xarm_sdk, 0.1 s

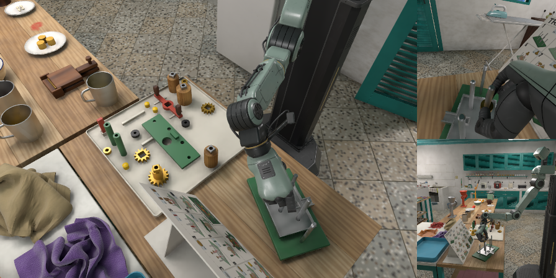R 595 395 116, -35 25 -90, 58 81 0, 8, tips 23 36 129, 24 74 131, 8 54 76, -13 51 67. Base. Camera 991 523 823, -41 -46 -79, -75 66 0
arm.set_servo_cartesian([595.0, 394.8, 116.4, -179.9, -25.3, 144.3])
arm.set_gripper_position(63)
arm.move_thumb(22.8, 36.1, 128.8)
arm.move_index(23.7, 73.7, 130.7)
arm.move_middle(8.2, 53.6, 76.2)
arm.move_ring(-13.4, 51.1, 67.1)
base.move(0.0, 0.0, 0.0)

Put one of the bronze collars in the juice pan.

arm.set_servo_cartesian([594.7, 394.8, 83.2, -180.1, -25.0, 144.2])
arm.set_gripper_position(0)
arm.move_thumb(23.4, 42.9, 126.0)
arm.move_index(24.8, 67.2, 127.8)
arm.move_middle(8.2, 53.6, 76.1)
arm.move_ring(-13.4, 51.1, 67.0)
